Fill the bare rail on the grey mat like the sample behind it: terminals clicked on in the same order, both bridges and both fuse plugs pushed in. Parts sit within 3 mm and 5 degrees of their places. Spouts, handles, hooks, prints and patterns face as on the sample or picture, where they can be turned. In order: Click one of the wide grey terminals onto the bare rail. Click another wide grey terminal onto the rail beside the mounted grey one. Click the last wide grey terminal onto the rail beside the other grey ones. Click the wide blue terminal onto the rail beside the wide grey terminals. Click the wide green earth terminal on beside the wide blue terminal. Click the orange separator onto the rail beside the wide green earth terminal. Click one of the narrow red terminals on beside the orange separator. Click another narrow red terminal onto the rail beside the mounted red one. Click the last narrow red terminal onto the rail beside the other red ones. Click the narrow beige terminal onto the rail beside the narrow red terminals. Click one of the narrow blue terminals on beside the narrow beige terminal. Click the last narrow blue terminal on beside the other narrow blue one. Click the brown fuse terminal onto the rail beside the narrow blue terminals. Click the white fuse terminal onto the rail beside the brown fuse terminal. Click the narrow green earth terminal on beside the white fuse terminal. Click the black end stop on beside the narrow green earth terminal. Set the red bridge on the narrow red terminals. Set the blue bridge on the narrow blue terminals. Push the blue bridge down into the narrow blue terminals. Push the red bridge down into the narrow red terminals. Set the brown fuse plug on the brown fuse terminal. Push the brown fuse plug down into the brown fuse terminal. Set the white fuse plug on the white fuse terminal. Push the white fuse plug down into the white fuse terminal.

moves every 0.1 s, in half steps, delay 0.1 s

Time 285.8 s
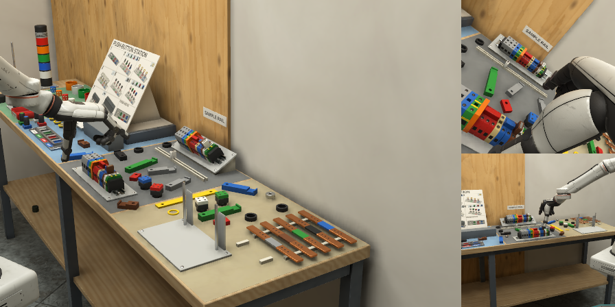C520 R404653681527595516581469551103t536480674i521647677m509563614r485558605l465555599e348552562

Rt485504501m500499492r500499490l505499488
Rt494501500i500504499m500500494r500499498l503500495
Rl501501497
Rl501501498
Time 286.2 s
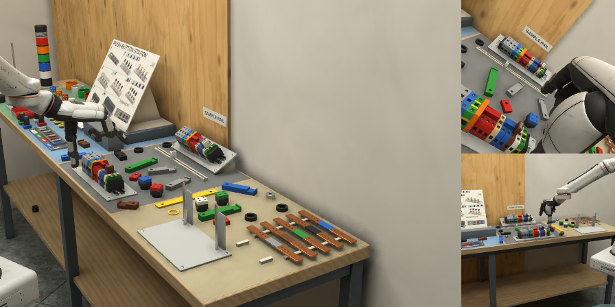C520 R404653681527595516581469550099t521485675i521648676m509562606r485557594l469555585e348552562

hold
hold
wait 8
R505488505t500509502i500490502
R511480514t500514502i500485502
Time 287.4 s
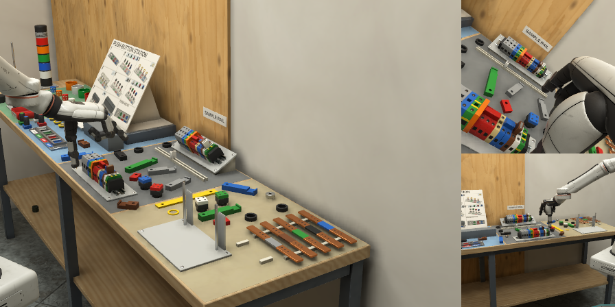C520 R405652682527595516581469550096t521486675i521646677m509562605r486557594l470555585e348552562

R526484535t500516501i500484501
R540494557500502500500t500511500i500488500
R551504572500504500500t500509500i500489500
R555510580500504500500t500512500i500488500
